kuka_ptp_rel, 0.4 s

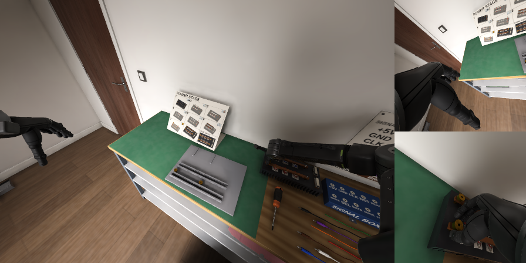R joints 90 63 -125 93 44 -59 107, 519 -450 83, -1 0 -100, 61 -79 -1, 24, tips 12 21 104, 20 57 105, 5 59 106, -9 35 49, -19 34 45. L joints 152 85 -126 127 85 -80 42, 425 331 404, 0 0 -100, -100 0 0, 81, tips 13 10 103, 18 -89 104, 3 -90 105, -11 -90 102, -24 -88 86. Torso joints 838. Base. Camera 137 -12 665, 75 -10 -65, -13 -99 0

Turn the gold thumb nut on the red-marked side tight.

R: PTP_REL {A1 2.36, A2 5.63, A3 -3.21, A4 -4.51, A5 17.43, A6 28.61, A7 -51.14}
R: GRIP(25.0)
R: SET_thumb({thumb_x 0.0, thumb_y -0.9, thumb_z 0.0})
R: SET_ring({ring_x 0.0, ring_y -0.6, ring_z 3.0})
R: SET_little({little_x 0.3, little_y -1.0, little_z 3.1})
L: PTP_REL {A1 -0.06, A2 -0.17, A3 0.00, A4 -0.13, A5 0.05, A6 0.08, A7 0.02}
